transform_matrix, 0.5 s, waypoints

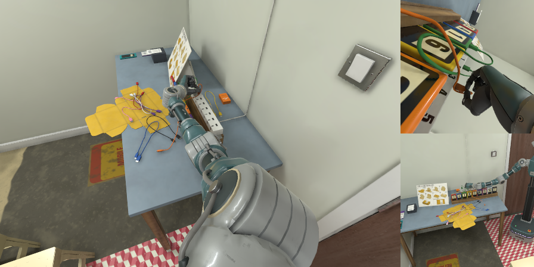R 436 -794 998, -58 -77 -25, 80 -60 0, 0, tips 17 38 107, 20 53 109, 6 43 70, -10 41 62, -21 39 56. Base. Head -64 47. Camera 86 -75 1515, 29 -61 -73, -90 -43 0
matrix: 0.150 0.800 -0.581 0.436 0.199 -0.601 -0.774 -0.794 -0.968 0.000 -0.250 0.998; gripper: 0.000; thumb: 0.017 0.038 0.107; index: 0.020 0.053 0.109; middle: 0.006 0.043 0.070; ring: -0.010 0.041 0.062; little: -0.021 0.039 0.056
base: 0.000 0.000 0.000
head: -1.123 0.820

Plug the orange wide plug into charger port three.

matrix: 0.143 0.798 -0.585 0.435 0.208 -0.602 -0.771 -0.792 -0.968 -0.011 -0.253 0.988; thumb: 0.018 0.047 0.102; index: 0.021 0.042 0.102; middle: 0.006 0.044 0.068; ring: -0.010 0.041 0.061; little: -0.021 0.040 0.055
